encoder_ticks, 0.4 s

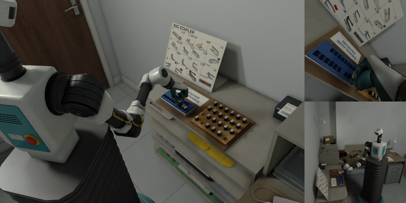R joints 22 1 72 -28 -77 35, 512 -324 78, -23 -13 -96, 78 -62 -10, 5, tips 15 31 125, 16 59 126, 6 44 70, -10 41 62, -22 40 56. Torso joints 442. Base. Camera -411 -565 965, 68 30 -67, 26 -95 -15
2303,2060,2864,1725,1174,2447,5,15,31,125,16,59,126,6,44,70,-10,41,62,-22,40,56,442,0,0,2048

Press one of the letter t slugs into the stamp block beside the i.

2311,2063,2847,1734,1171,2444,0,16,35,123,16,55,125,6,44,70,-10,41,62,-21,40,55,442,0,0,2048
